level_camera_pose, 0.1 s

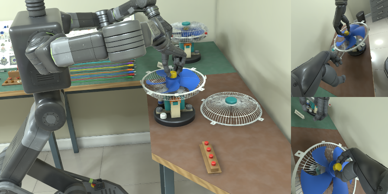R 71 488 1108, -1 100 0, 80 1 61, 21, tips 13 28 124, 24 64 125, 7 64 125, -10 43 56, -22 42 51. L 35 460 1342, 0 100 0, -60 0 80, 37, tips 15 -21 124, 24 -72 125, 6 -73 125, -10 -40 66, -21 -39 60. Camera 688, -3 47 88, 100 7 0
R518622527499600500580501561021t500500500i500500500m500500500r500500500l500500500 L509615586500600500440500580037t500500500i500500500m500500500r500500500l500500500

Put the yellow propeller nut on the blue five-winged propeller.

R518622527499600500597501523007t502518495i499491498m499491497l501499501 Li500501500
